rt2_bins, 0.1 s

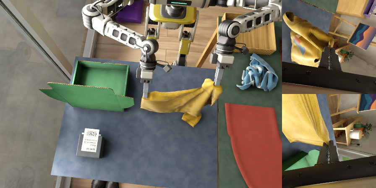R 584 -118 305, 76 1 -65, 65 -1 76, 4. L 525 168 382, 75 0 -66, 66 0 75, 4. Base. Camera 863 -106 1220, -29 -3 -96, -10 100 0

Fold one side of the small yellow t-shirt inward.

0 124 127 123 128 129 128 253 126 127 126 128 129 128 252 128 128 128
